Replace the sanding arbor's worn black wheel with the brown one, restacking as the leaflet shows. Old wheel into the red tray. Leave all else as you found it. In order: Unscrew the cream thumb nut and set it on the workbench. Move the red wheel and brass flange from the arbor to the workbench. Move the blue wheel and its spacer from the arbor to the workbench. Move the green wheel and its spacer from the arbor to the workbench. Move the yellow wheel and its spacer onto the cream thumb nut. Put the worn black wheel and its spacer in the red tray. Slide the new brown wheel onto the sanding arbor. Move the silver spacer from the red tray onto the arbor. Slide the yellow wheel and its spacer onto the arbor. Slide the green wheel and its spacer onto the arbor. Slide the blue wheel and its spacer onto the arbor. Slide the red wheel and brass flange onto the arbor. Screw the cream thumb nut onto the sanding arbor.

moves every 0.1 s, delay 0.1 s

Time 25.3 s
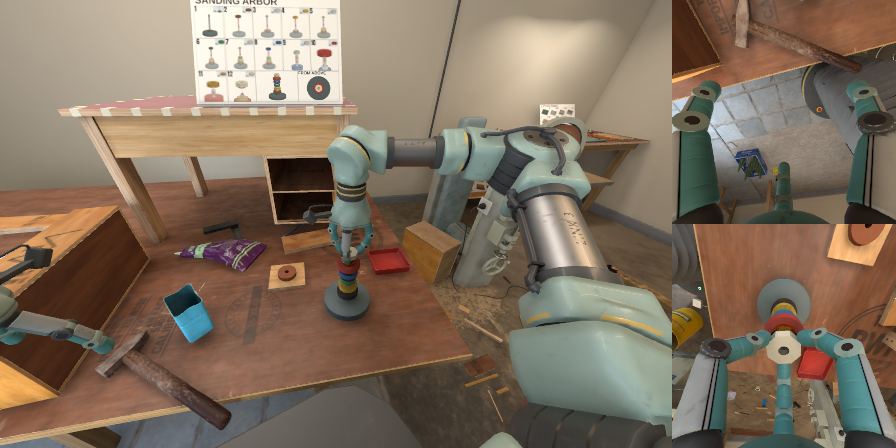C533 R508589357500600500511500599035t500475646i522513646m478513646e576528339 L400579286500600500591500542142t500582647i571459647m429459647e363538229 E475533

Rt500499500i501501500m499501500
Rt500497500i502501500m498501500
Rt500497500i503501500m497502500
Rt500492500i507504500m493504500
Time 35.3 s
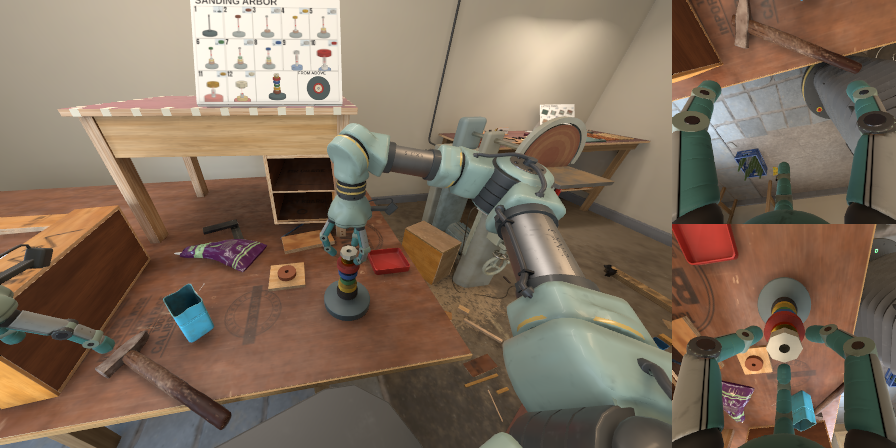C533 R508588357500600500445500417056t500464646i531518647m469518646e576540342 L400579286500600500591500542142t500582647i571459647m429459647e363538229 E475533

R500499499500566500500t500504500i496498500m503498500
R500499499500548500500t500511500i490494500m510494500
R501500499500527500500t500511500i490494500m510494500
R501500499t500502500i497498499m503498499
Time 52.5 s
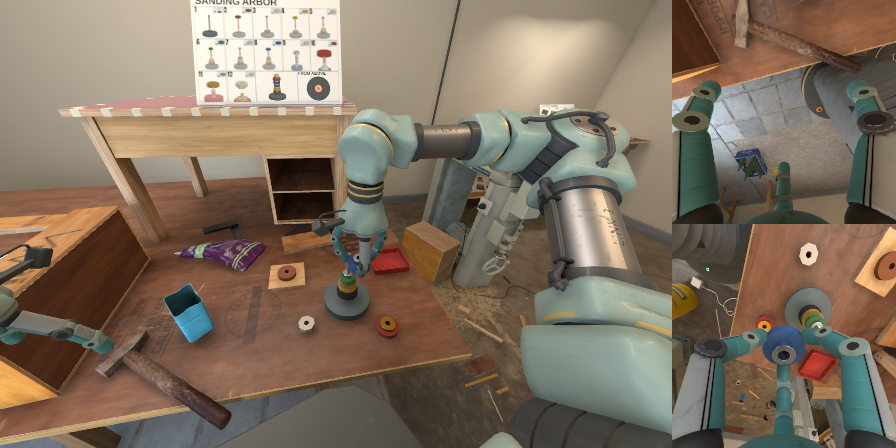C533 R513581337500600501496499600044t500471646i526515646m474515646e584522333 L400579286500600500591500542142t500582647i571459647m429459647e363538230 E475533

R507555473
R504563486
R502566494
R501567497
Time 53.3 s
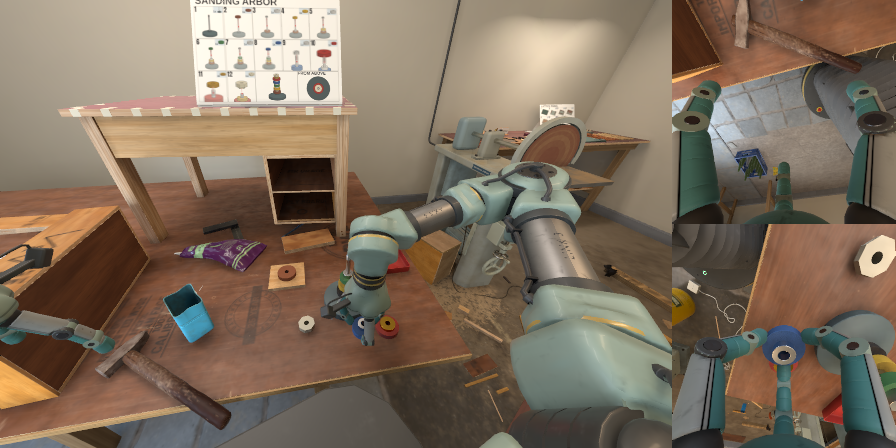C533 R516619326500600500497500600044t500471646i526515646m474515646e582544340 L400579286500600500591500542142t500582647i571459647m429459647e363538230 E475533

R501530499i489493495m512495496e496516504
R501515499
hold
hold
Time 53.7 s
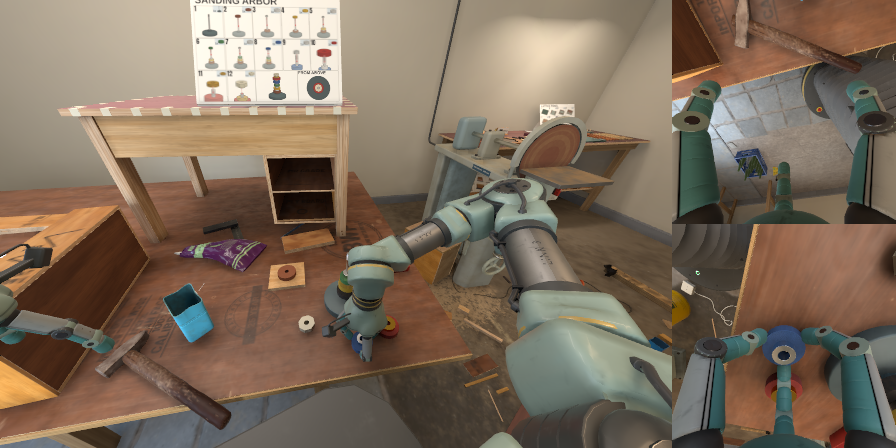C533 R516631326500600500497500600044t500471646i526515646m474515646e581550342 L400579286500600500591500542142t500582647i571459647m429459647e363538230 E475533

hold
Rt500506498i491495497m508496497
Rt500502499i497498499m503499499
Rt500499500i501500500m499500500
Rt500498500i502501500m498501500
R500496499t500499500i501500500m499500500
R500484499t500498500i501501500m499501500
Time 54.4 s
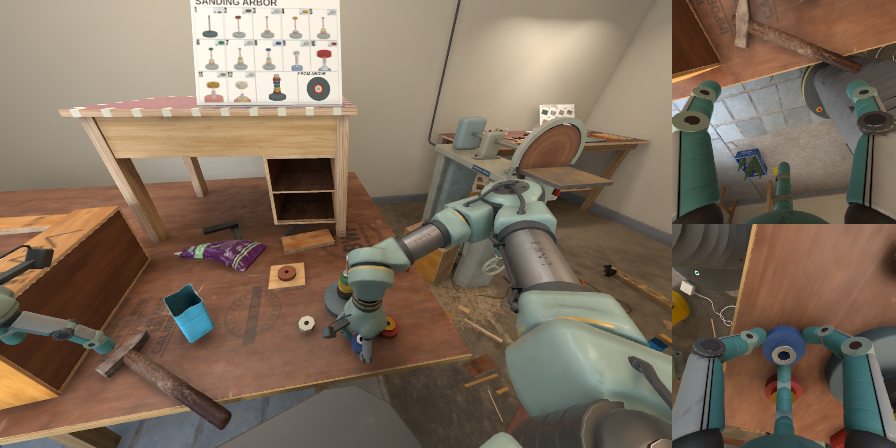C533 R516632326500600500497500600048t500469646i528516646m472516646e581551342 L400579286500600500591500543142t500582647i571459647m429459647e363538230 E475533

R500469499t500497500i502502500m498502500
R500450499
R501437499t500497500m498501500
R501428499m498501500
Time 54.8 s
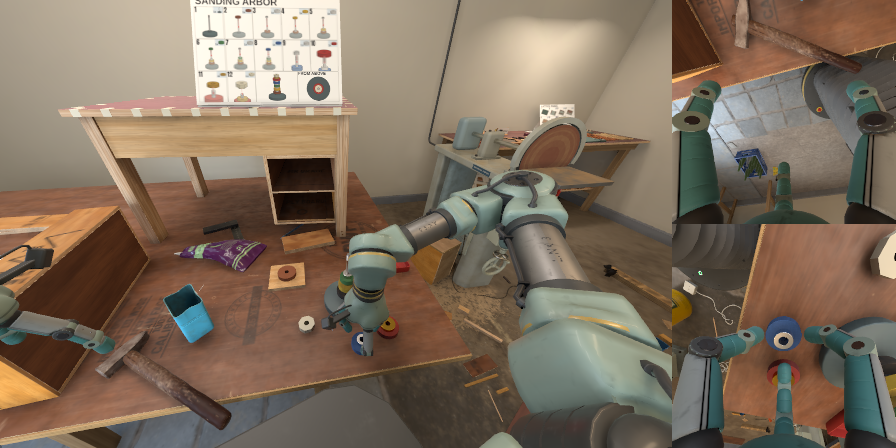C533 R516622326500600500497500600053t500466646i530517646m471518646e582546341 L400579286500600500591500542142t500582647i571459647m429459647e363538230 E475533

R500426501i501501501
R498427507
R496430516
R492440531
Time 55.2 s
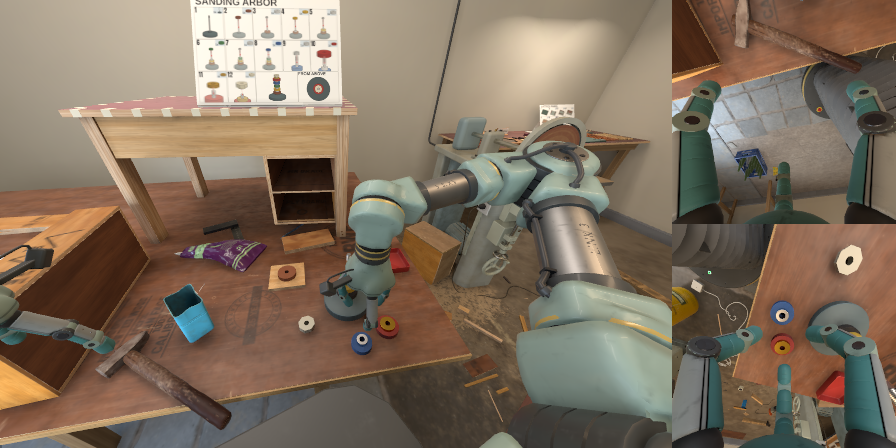C533 R516599327500600500497499600056t500464646i531518647m469518646e585533337 L400579286500600500591500542142t500582647i571459647m429459647e363538230 E475533

R489452545
R486470558
R485484564
R487495559
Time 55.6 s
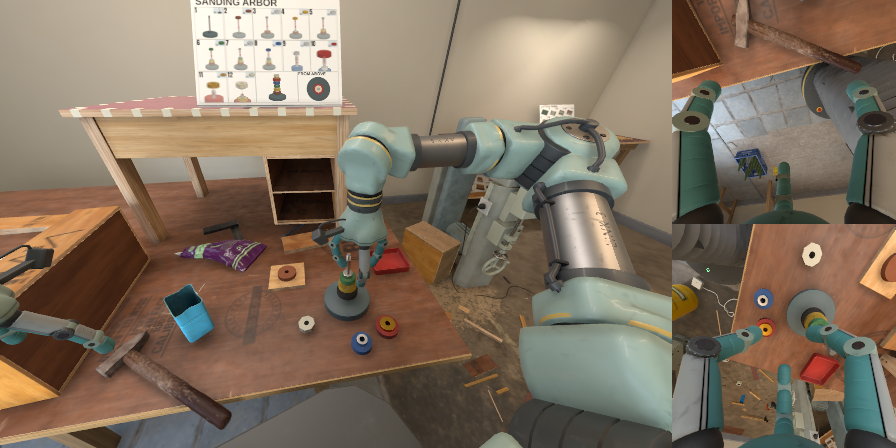C533 R512584342500600500496500600056t500464646i531518647m469518646e583525335 L400579287500600500591500542142t500582647i571459647m429459647e363538230 E475533

R489499548
R494500530
hold
hold
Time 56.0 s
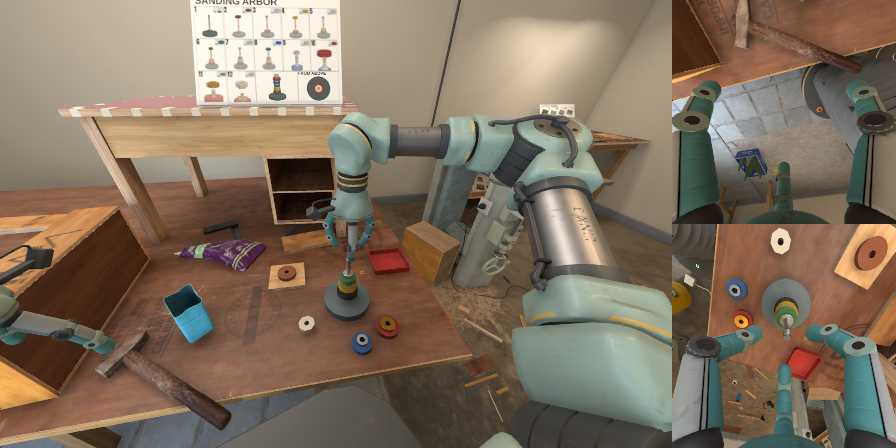C533 R509584357500600499497501600056t500464646i531518647m469518646e577524337 L400579286500600500591500542142t500582647i571459647m429459647e363538229 E475533

hold
hold
hold
R500511499
R500525499
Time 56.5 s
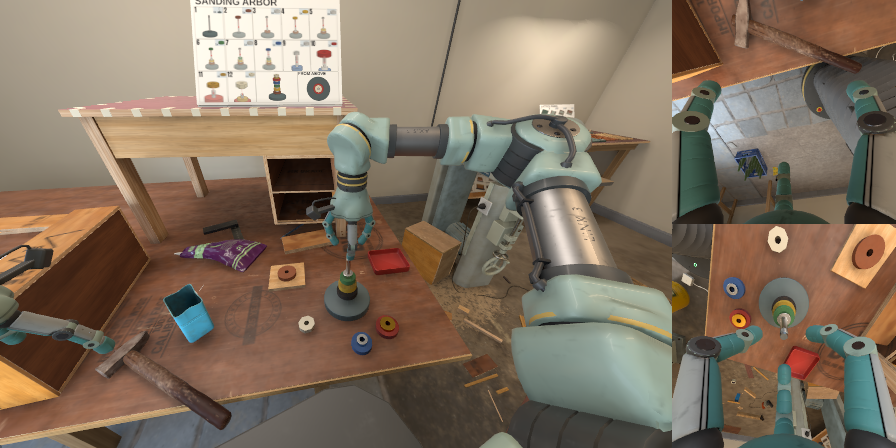C533 R508584357500600500497500600056t500464646i531518647m469518646e576524337 L400579286500600500591500543142t500582647i571459647m429459647e363538229 E475533

R501543499
R501554500
R501557500
R501551499t500503501i496498500m503498501
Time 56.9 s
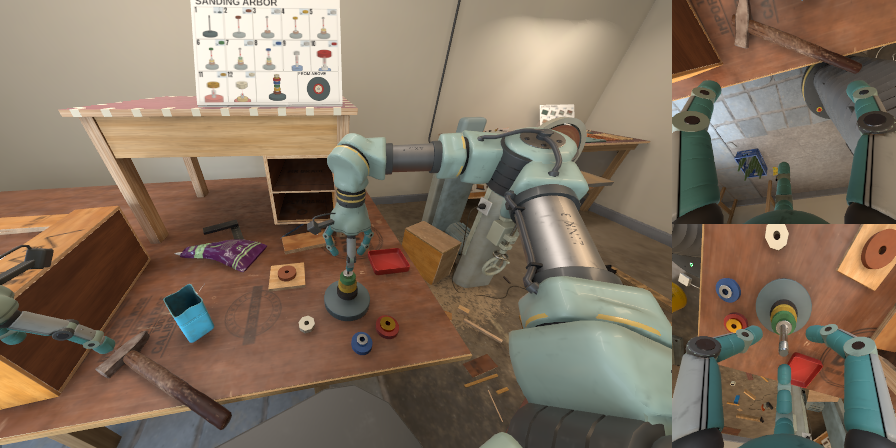C533 R508595357500600500497500600056t500464646i531518647m469518646e576530339 L400579286500600500591500542142t500582647i571459647m429459647e363538230 E475533

R501535499t500511501i490494500m509494501
R500519499t500512500i490494500m510494500
R500507499t500503499i496497499m504497499
Rt500506498i493495497m507496497
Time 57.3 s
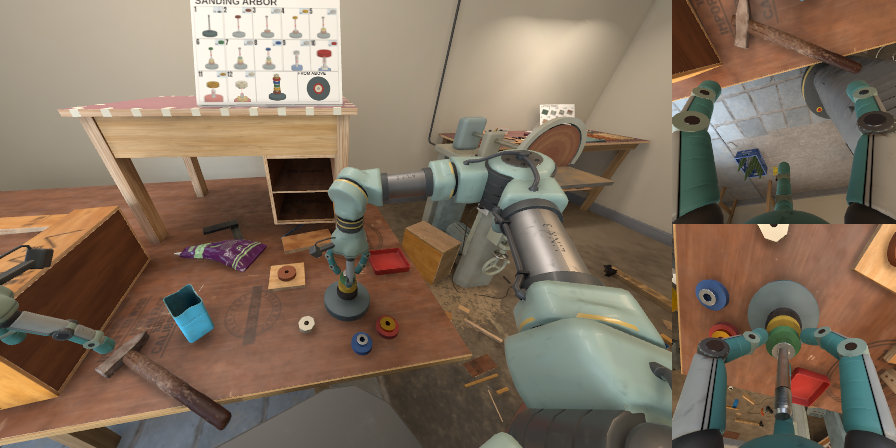C533 R508609357500600500497500600039t500473647i524514647m476514647e576538341 L400579286500600500591500542142t500582647i571459647m429459647e363538229 E475533

Rt500509496i488493495m511494495
R501498499t500510496i488493495m512493495
R501487499
R501473499t500509497m511494496
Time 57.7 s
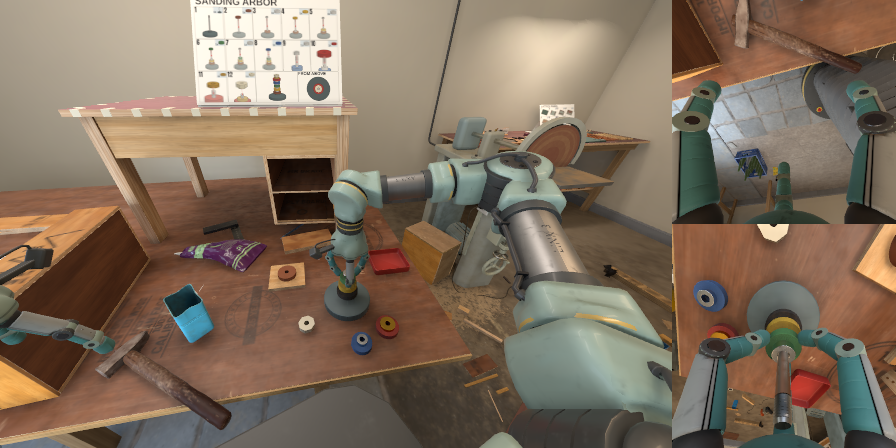C533 R508609357500600500497500600036t500474646i522513646m477513646e576538342 L400579286500600500591500542142t500582647i571459647m429459647e363538230 E475533

R500457499
R500446499e498469491
R500441499
R500442496
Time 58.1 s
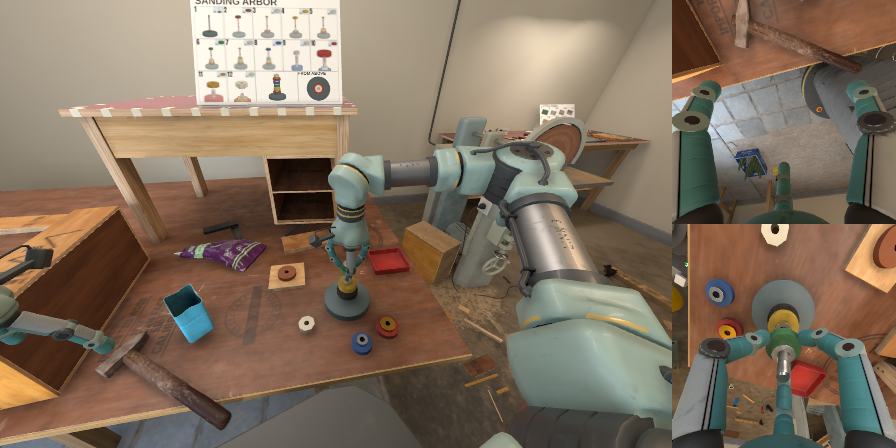C533 R508599357500600500497500600036t500474646i522513646m478513646e577532340 L400579286500600500591500542142t500582647i571459647m429459647e363538229 E475533

R496452484
R491464469
R485479453
R482491443
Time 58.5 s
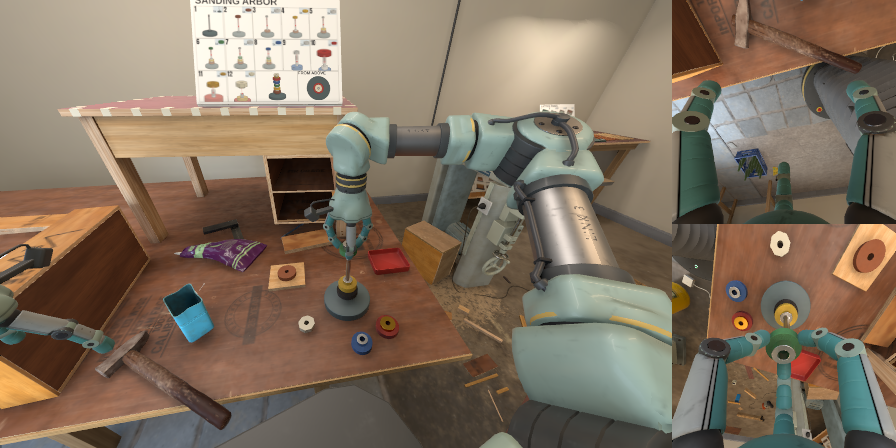C533 R507582354500600500497500600036t500474646i522513646m478513646e576523337 L400579286500600500591500542142t500582647i571459647m429459647e363538229 E475533

R481505438
R481518441
R485535451
R489549465
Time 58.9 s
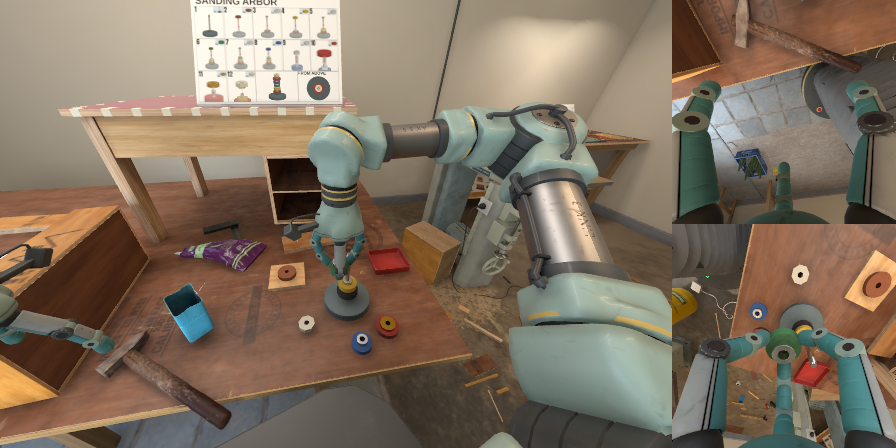C533 R501582336500600501497499600036t500474646i522513646m478513646e571521337 L400579286500600500591500542142t500582647i571459647m429459647e363538230 E475533

R495560480
R498565490
R500567496i489492495
R501567498
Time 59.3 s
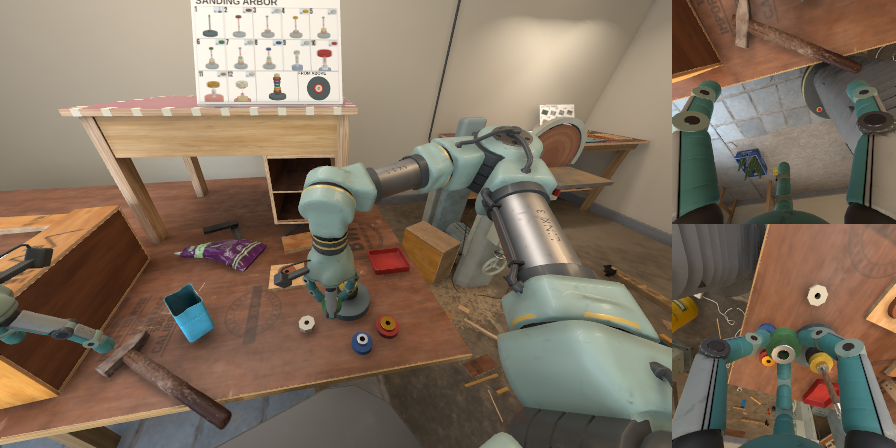C533 R498600327501600500497500600036t500474646i522513646m478513646e566530342 L400579286500600500591500542142t500582647i571459647m429459647e363538230 E475533

R501566499
R501562499
R501551499
R501538499
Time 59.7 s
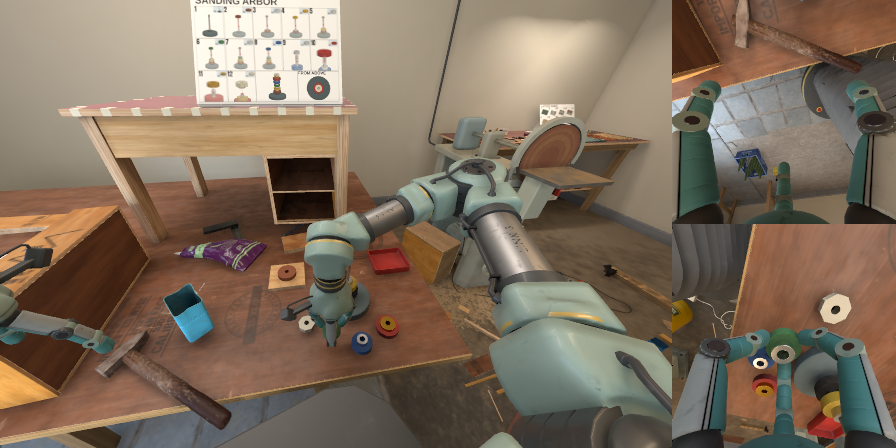C533 R498621326500600500497500600036t500474646i523513646m478513646e563544346 L400579286500600500591500542142t500582647i571459647m429459647e363538230 E475533

R501522500
hold
hold
R501500499
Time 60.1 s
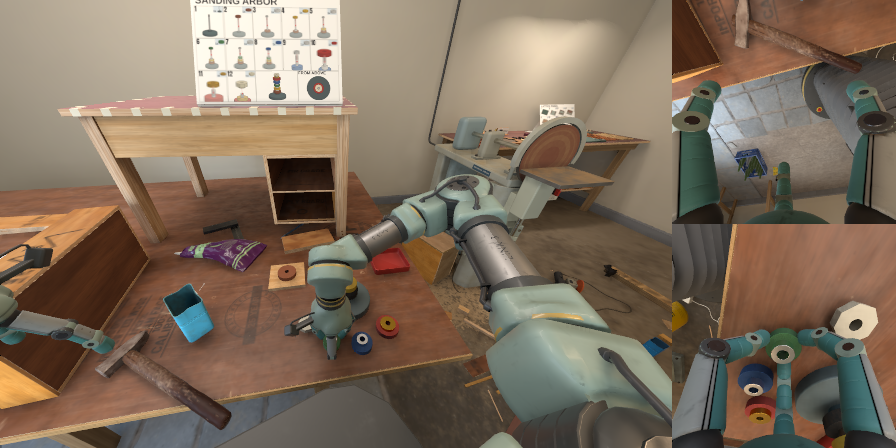C533 R498631327500600500497500600036t500474646i523513646m478513646e562551347 L400579286500600500591500542142t500582647i571459647m429459647e363538229 E475533

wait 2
Rt500505498i494496498m505497498
Rt500499500i499500500m501500500
Rt500498500i501501500m499501500
R501499499t500497500i502501500m498501500
R501492499t500499500i501500500m499500500
R501479499t500499500i502501500m498501500
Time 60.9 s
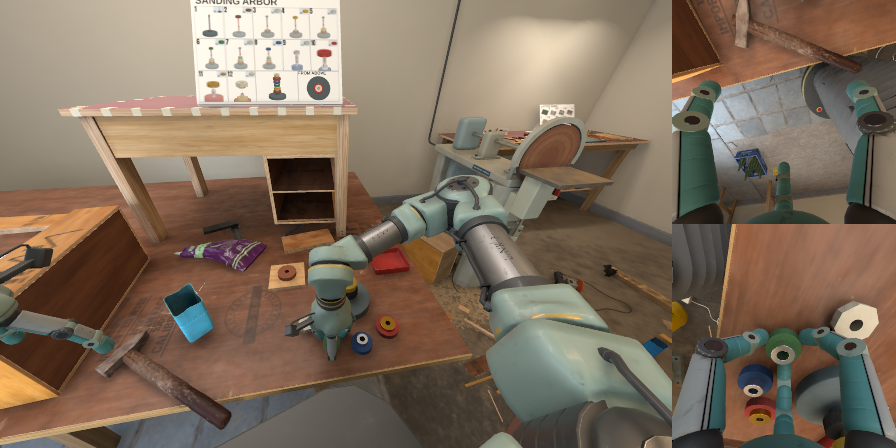C533 R498632327500600500497500600041t500471646i525514646m476514646e562551347 L400579286500600500591500542142t500582647i571459647m429459647e363538230 E475533

R501461499t500490500i509505500m491505500
R500445499t500488500i511507500m489507500
R500435499t500490500m491506500
R501430499m495503500
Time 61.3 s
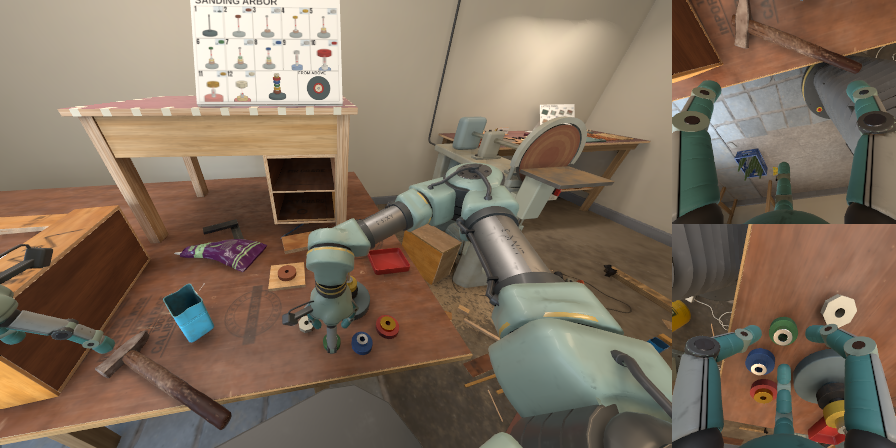C533 R498620326500600500496500600060t500461646i533519646m467519646e563545346 L400579286500600500591500542142t500582647i571459647m429459647e363538230 E475533

R502430502
R504430507
R508435517
R513443530
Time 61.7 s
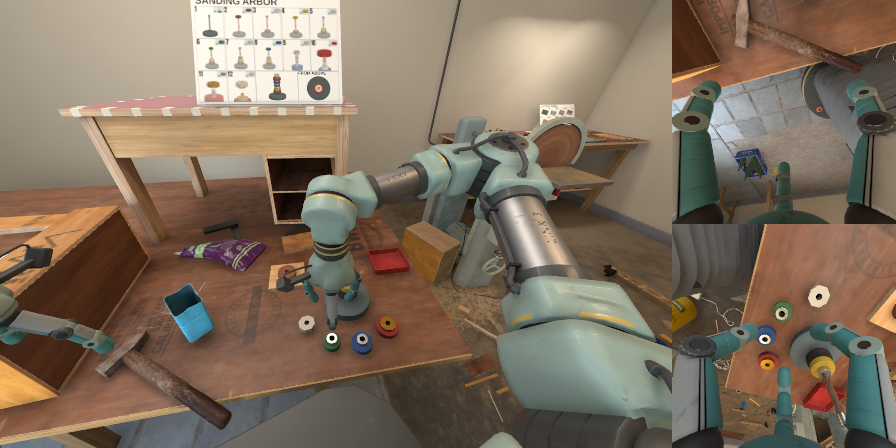C533 R499597328500600500497500600067t500458646i536521646m465521646e566531342 L400579286500600500591500542142t500582647i571459647m429459647e363538230 E475533

R518457543
R522472554
R523485554
R521494548
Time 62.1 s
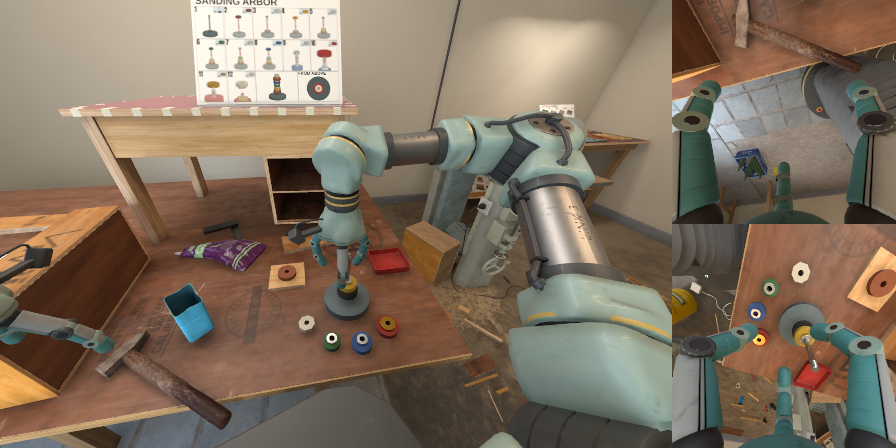C533 R504584342500600500497500600067t500458646i536521646m464521646e574523338 L400579286500600500591500542142t500582647i571459647m429459647e363538230 E475533

R515498534
R509499519
hold
R501499501
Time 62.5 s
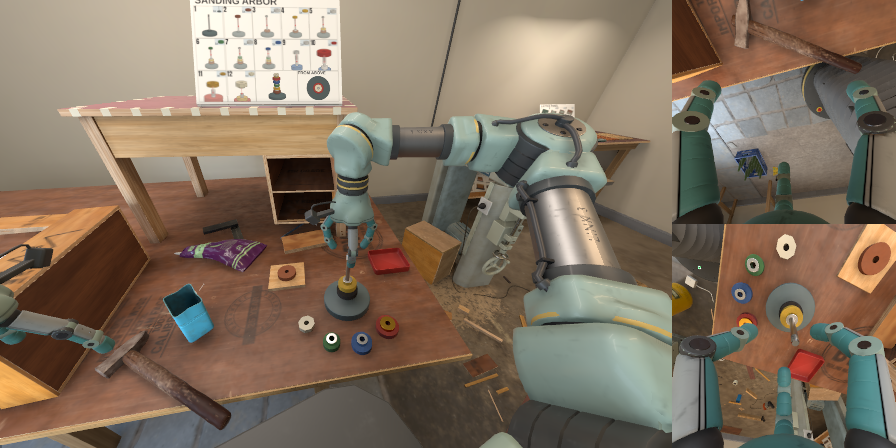C533 R508583353500600500496500600067t500458646i536521646m464521646e577524336 L400579286500600500591500542142t500582647i571459647m429459647e363538229 E475533

hold
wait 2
R501510499504500500500
R501523498509500500500
R501539497515501500500
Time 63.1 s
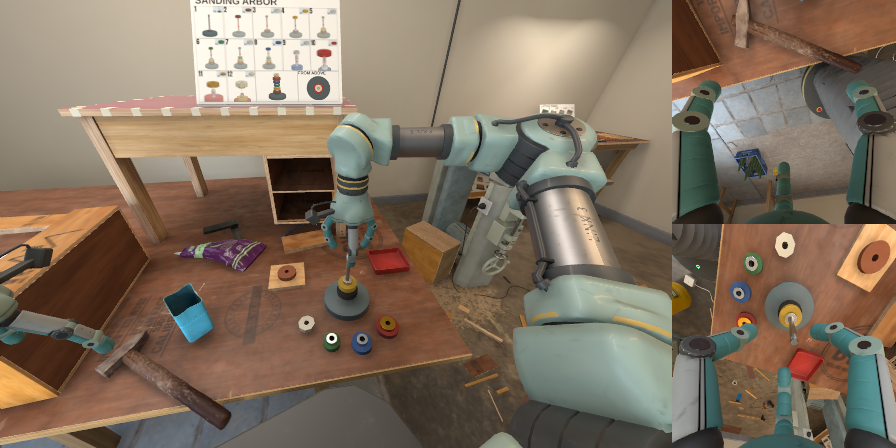C533 R508584353500600501497499600067t500458646i536521646m464521646e577524337 L400579286500600500591500542142t500582647i571459647m429459647e363538229 E475533

R501550497519501501500e501519507
R500557496522500501500
R500559496522499501500
R499555496517499501500
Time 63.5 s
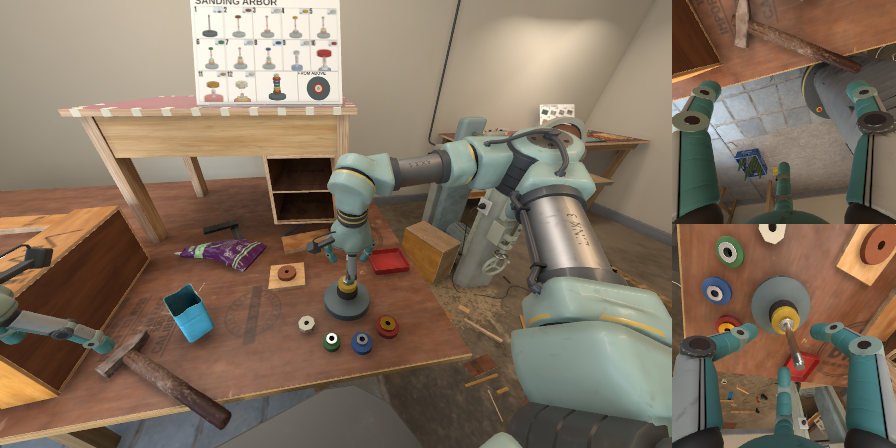C533 R509599353500598519498481598067t500458646i536521646m464521646e578529339 L400579286500600500591500542142t500582647i571459647m429459647e363538230 E475533

R500548497t500504500i497498500m503498500
R500533498504500501500i496497500m504498500
R501519498t500504500
R501507499501500501500t500504500i496498500m504498500
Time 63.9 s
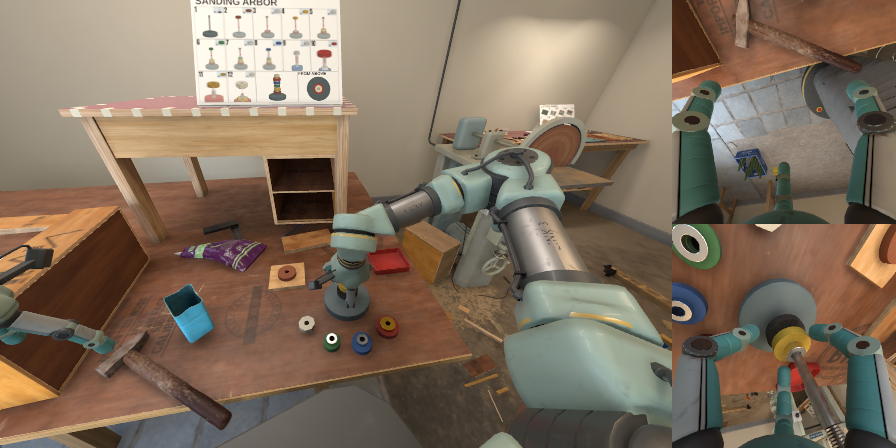C533 R509615353500594534497466594062t500461646i534520646m466520646e575537342 L400579286500600500591500542142t500582647i571459647m429459647e363538230 E475533

Rt500504500i496498500m504498500
Rt500504500i496498500m500500501
R500498499t500501499i497498499m503498499
R500494499t500504499i493496498m507496498
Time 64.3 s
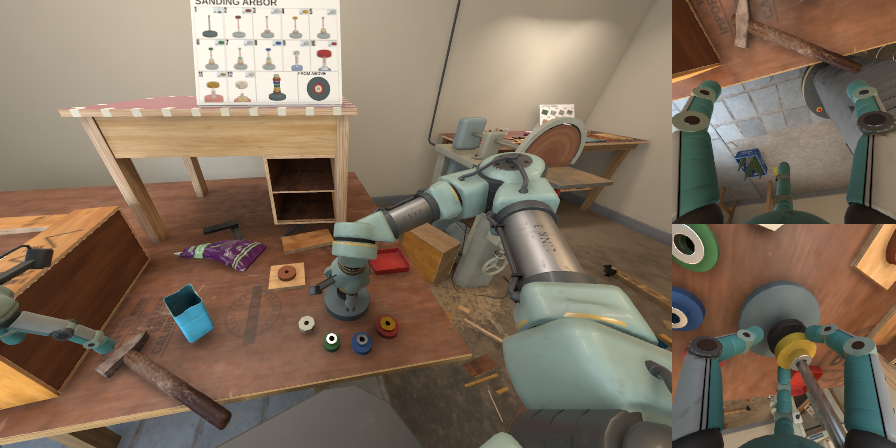C533 R508617353499594534497466594055t500466646i531518647m468518647e575539342 L400579286500600500591500542142t500582647i571459647m429459647e363538230 E475533

R501487499t500506498i490494496m511493496
R501479499i490495497m511494497
R501471498t500505499i489495497m512494497
R500462498
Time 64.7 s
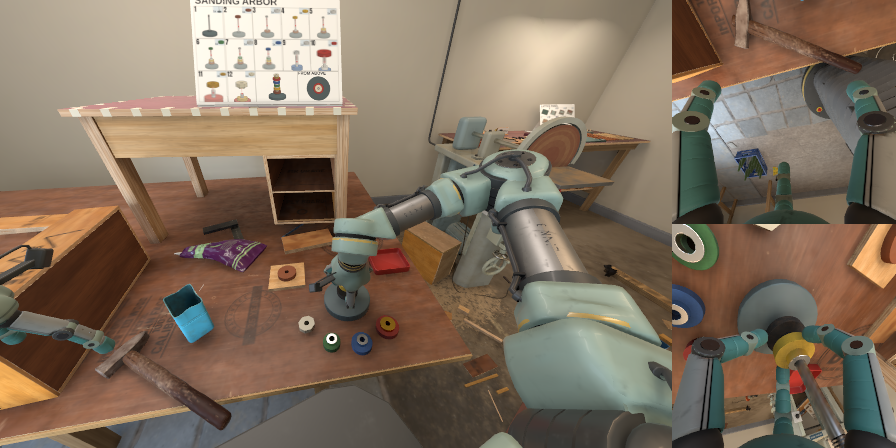C533 R509615353499594534497466594048t500472644i530514646m470516646e576537341 L400579286500600500591500543142t500582647i571459647m429459647e363538229 E475533

R500454498
R500448498t500494503i498502501m502502501
R501447498i498503501
R500446498t500495502i498503501m504502501
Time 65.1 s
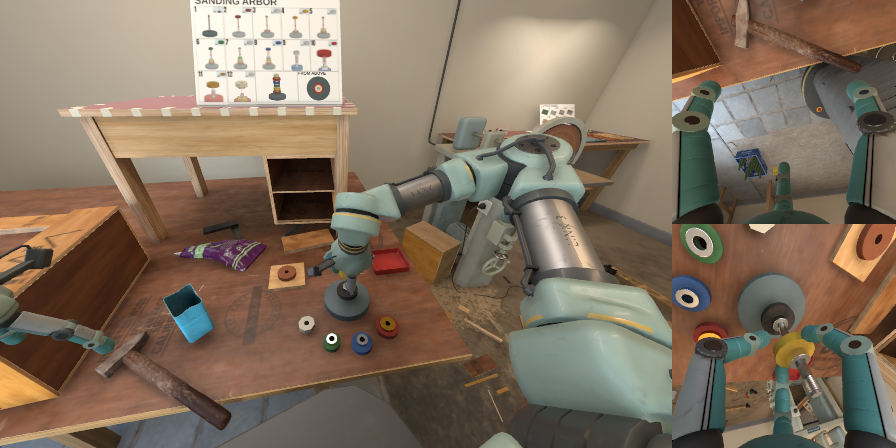C533 R508602353499594534497466594047t500473645i530514646m470515646e577530339 L400579286500600500591500542142t500582647i571459647m429459647e363538229 E475533

R499450498t500498500i497502500m505501500
R488458491i496501500m505500499
R476468481i496501499
R462481470i495500499m505499498
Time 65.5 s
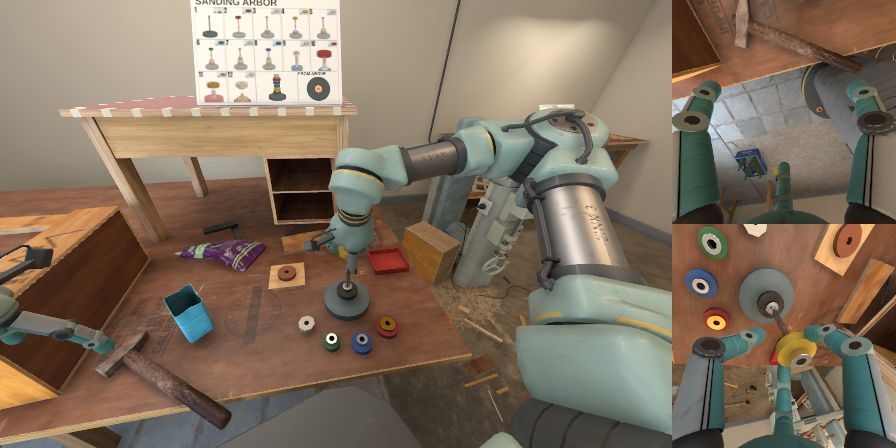C533 R508586352499594534497466594052t500468647i530517648m470518648e578521335 L400579286500600500591500543142t500582647i571459647m429459647e363538230 E475533

R453491464m506499498
R449504461i494499498
R451515462
R460532468i493498498m506499498
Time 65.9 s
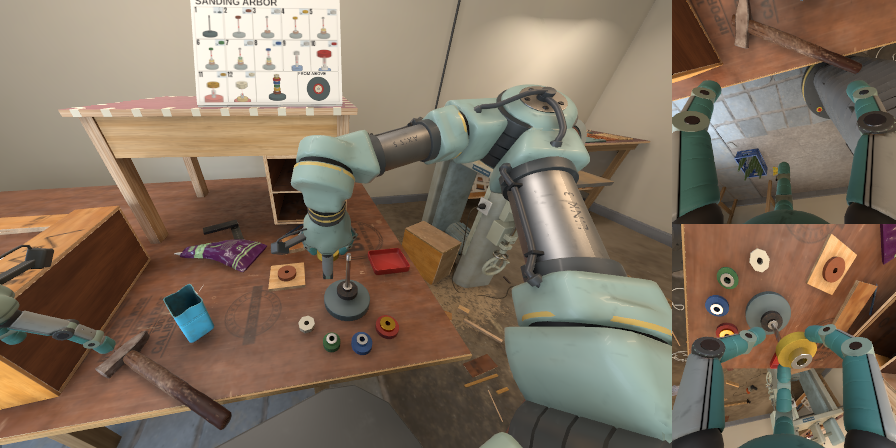C533 R494582342499594535497465594052t500468647i530518647m470517647e563515336 L400579286500600500591500542142t500582647i571459647m429459647e363538230 E475533

R470546476m507498498
R483558485i493498498
R493564492i492498498
R499565497m508498498
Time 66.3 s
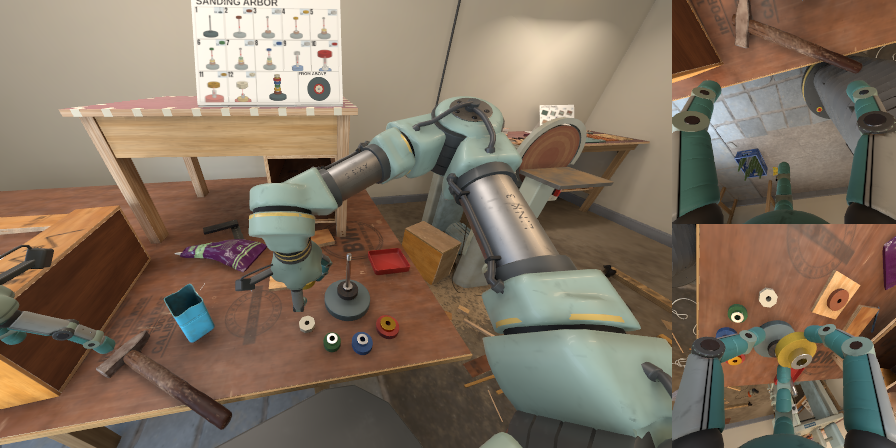C533 R483594334499594535497465594051t500468647i530517647m470517647e545520340 L400579286500600500591500542142t500582647i571459647m429459647e363538230 E475533

R501562499i491499498
R501551499
R501538499m509498498
R501522499i490499498
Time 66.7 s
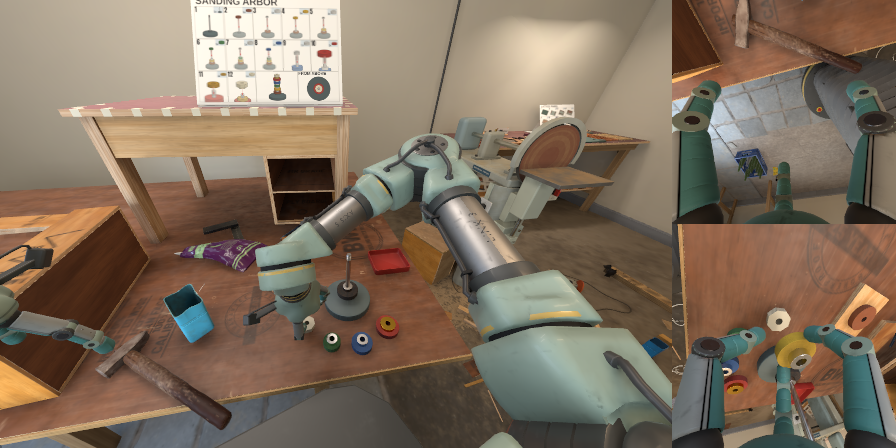C533 R482615333499594534497466594051t500468647i530516647m470516647e539534345 L400579286500600500591500542142t500582647i571459647m429459647e363538229 E475533

hold
Ri490498498m510498498
hold
Ri489499498
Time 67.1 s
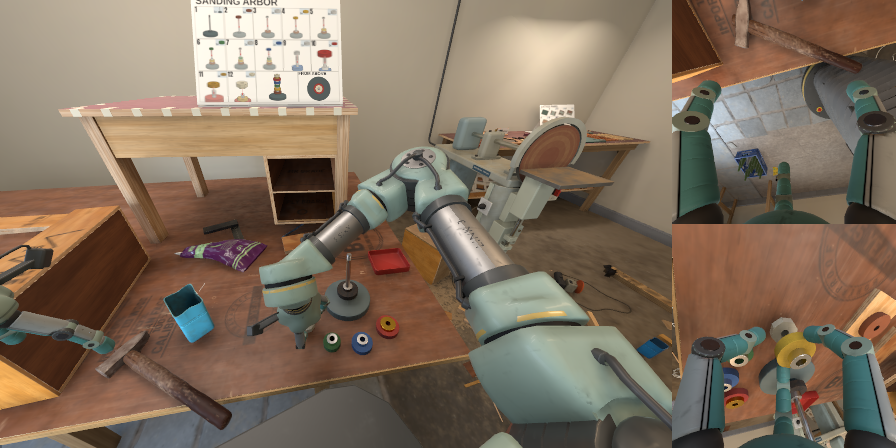C533 R482621333499594534497466594051t500468647i530516647m470516647e538538346 L400579286500600500591500542142t500582647i571459647m429459647e363538230 E475533

Rm511498498
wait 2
R502498500i488499498m512499498
hold
Ri488498497m512499497
Ri487498497m513498497
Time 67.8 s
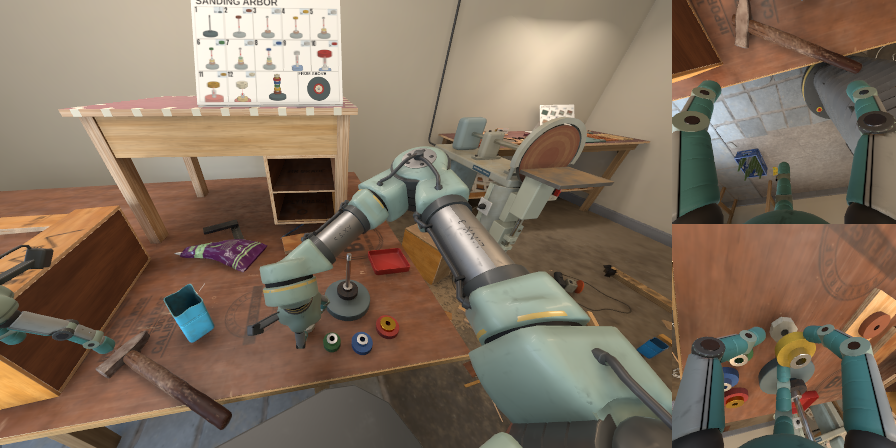C533 R482621333499594534497466594051t500468647i529516647m470517648e538538346 L400579286500600500591500542142t500582647i571459647m429459647e363538230 E475533

Ri487498496m513498496
hold
hold
R502504497498500500500m514498496
R502510496496500500500i487499496
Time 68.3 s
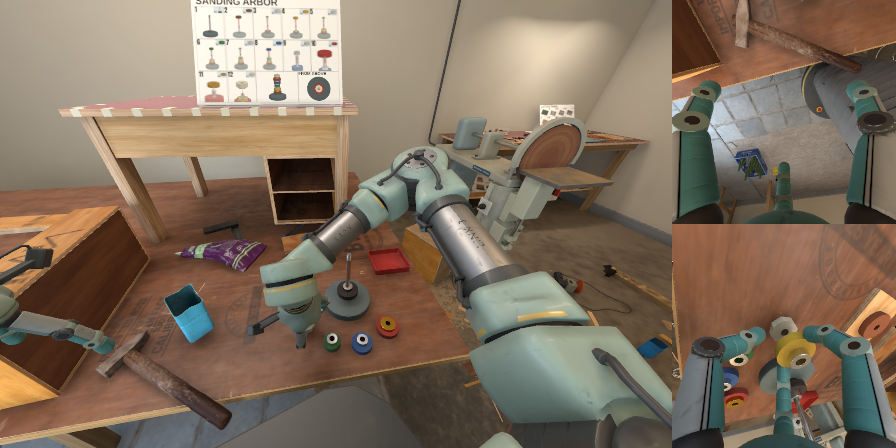C533 R482621333499594534497466594050t500468647i529516647m470516647e539538346 L400579286500600500591500542142t500582647i571459647m429459647e363538230 E475533

R502518496i486499496
R501521497
R501518498
R501511499m515498495
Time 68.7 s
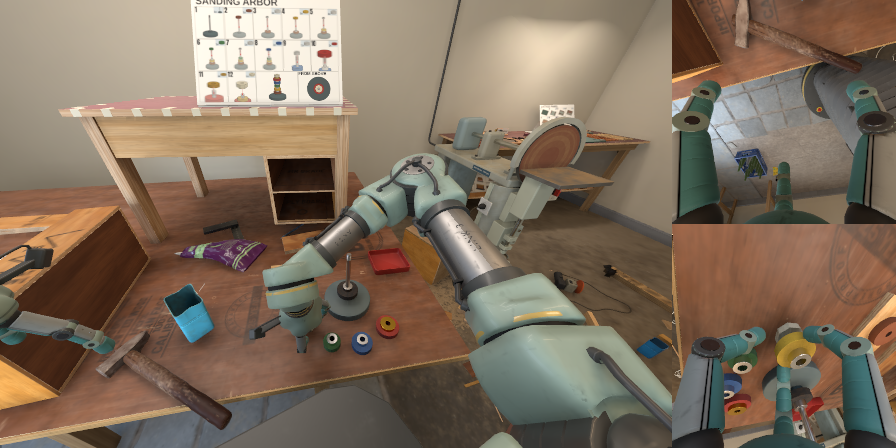C533 R483625332499595531497469595050t500468647i529516647m471516647e539542346 L400579286500600500591500542142t500582647i571459647m429459647e363538230 E475533

R501505499i485499496
Rt500496500i489501496m511500496
Rt500494500i491502496m509501496
Rm509502497
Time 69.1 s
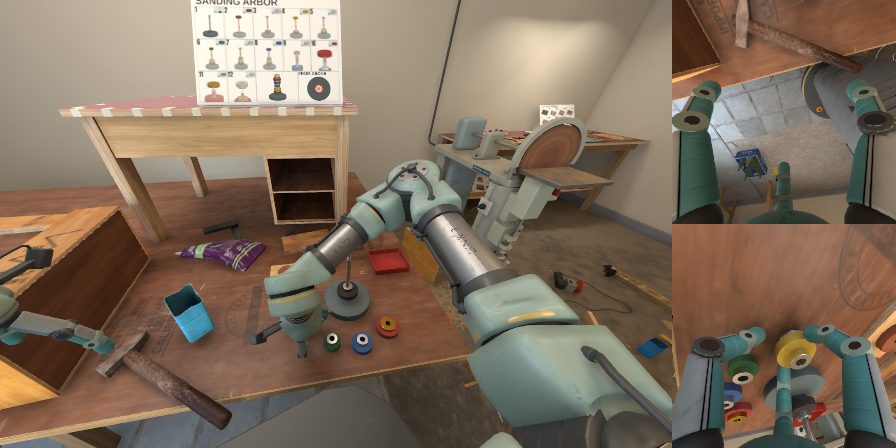C533 R482629332499595531497469595051t500467647i529517647m471517646e538544347 L400579286500600500591500542142t500582647i571459647m429459647e363538230 E475533

Rt500498500i492502497m508501497
Rt500497500i495502498m505502498
R501498500t500494500i499504499m501503499
Ri501504500m500504500
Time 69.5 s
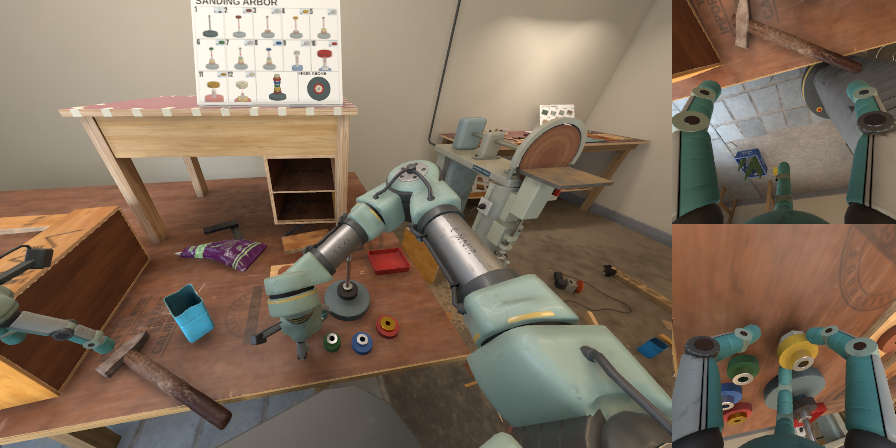C533 R482629332499595531497469595057t500461647i530520645m470519645e538544347 L400579286500600500591500542142t500582647i571459647m429459647e363538230 E475533

Ri502503500m499503500
R501496499t500498500i503503500m497503500
R501485499t500498500i505503501m495503501
R501470499499500500500t500498500i507500501m493500501
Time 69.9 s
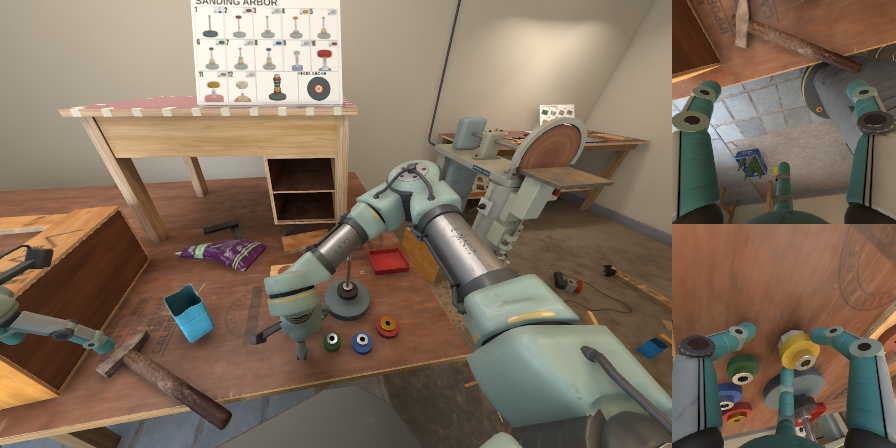C533 R482628332499595531497469595066t500456647i532524645m468523645e538544347 L400579286500600500591500542142t500582647i571459647m429459647e363538230 E475533

R501452500497500500500i506498501m494499501
R501438500494500500500
R502430500492500500500m498499500
R504427501491500500500e527463489
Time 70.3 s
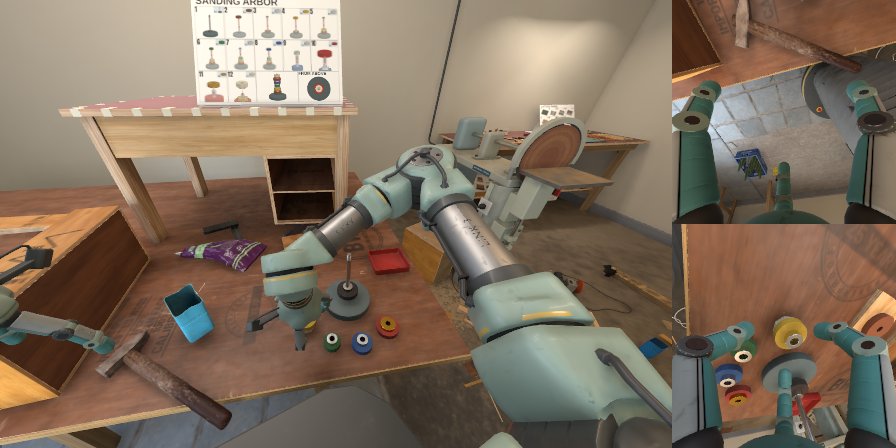C533 R482616332499596529497471596075t500454647i539523646m462523646e541535345 L400579286500600500591500542142t500582647i571459647m429459647e363538230 E475533

R510429506490500500500
R518433513489500499500
R530445523488500499500
R542459532488500499500
